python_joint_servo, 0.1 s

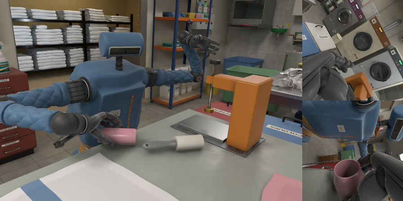R joints 125 80 -104 103 -19 78 51, 490 -288 39, 34 66 -67, -69 66 29, 53, tips 17 12 124, 27 81 125, 6 82 125, -15 76 121. L joints 99 61 -10 131 74 -91 142, 498 269 355, 61 -80 1, -77 -58 28, 96, tips 17 13 122, 29 -106 123, 6 -107 125, -18 -107 121. Torso joints 130. Camera 1100 -751 435, -65 69 -32, 72 69 4
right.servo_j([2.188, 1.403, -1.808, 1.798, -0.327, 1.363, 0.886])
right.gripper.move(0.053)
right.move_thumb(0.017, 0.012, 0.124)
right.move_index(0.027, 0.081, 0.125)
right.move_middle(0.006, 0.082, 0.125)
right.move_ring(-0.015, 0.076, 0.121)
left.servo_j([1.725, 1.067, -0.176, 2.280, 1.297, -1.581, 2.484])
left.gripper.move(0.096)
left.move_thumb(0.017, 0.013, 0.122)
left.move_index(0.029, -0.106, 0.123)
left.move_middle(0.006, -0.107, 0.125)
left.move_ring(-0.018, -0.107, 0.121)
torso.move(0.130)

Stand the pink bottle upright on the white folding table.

right.servo_j([2.231, 1.351, -1.788, 1.768, -0.343, 1.395, 1.044])
right.gripper.move(0.038)
right.move_thumb(0.018, 0.027, 0.122)
right.move_index(0.026, 0.071, 0.124)
right.move_middle(0.006, 0.074, 0.124)
right.move_ring(-0.015, 0.075, 0.121)
